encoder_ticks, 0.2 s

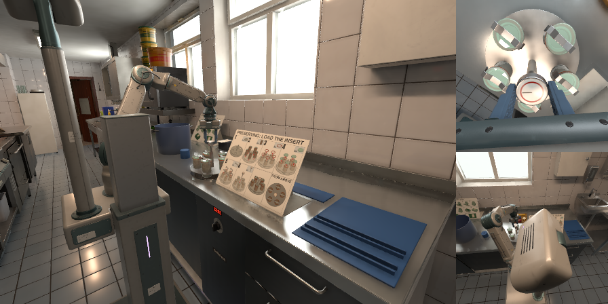R joints 46 31 -55 99 28 66 -64, 95 -492 186, 0 2 -100, -71 -71 -1, 47. Torso joints 563. Base. Camera -906 175 429, 76 -60 -25, -62 -78 -3
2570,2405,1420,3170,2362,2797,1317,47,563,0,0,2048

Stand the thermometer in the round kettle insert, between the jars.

2581,2423,1439,3193,2380,2758,1303,38,563,0,0,2048
